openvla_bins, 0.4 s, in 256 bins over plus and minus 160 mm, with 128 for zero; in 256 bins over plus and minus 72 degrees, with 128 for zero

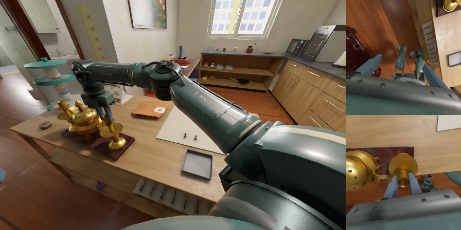R -298 13 520, 0 81 59, 98 12 -17, 29. L -299 106 131, 0 81 59, 80 -36 49, 110. Base. Head -37 36. Camera 518, 0 -81 -59

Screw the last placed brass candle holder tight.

128 128 128 128 186 170 55 128 128 128 128 128 128 255 128 128 128 128 128
